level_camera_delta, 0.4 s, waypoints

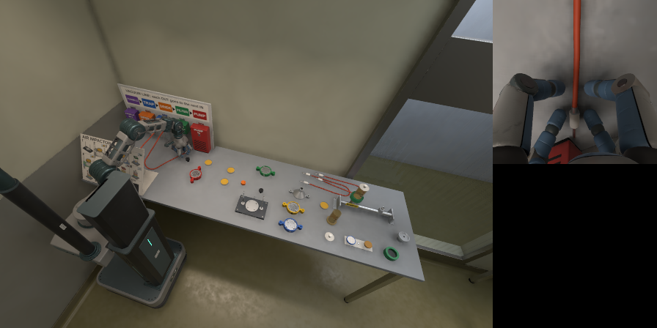R -389 1162 1124, 2 100 3, 5 -3 100, 44, tips 0 -31 157, 31 0 157, 0 32 158, -31 0 157. Base. Camera 1183, 5 75 67, 100 -6 0

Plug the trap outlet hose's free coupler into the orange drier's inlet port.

R500508500500500500501t500500500i500500500m500500500r500500500 B500500500
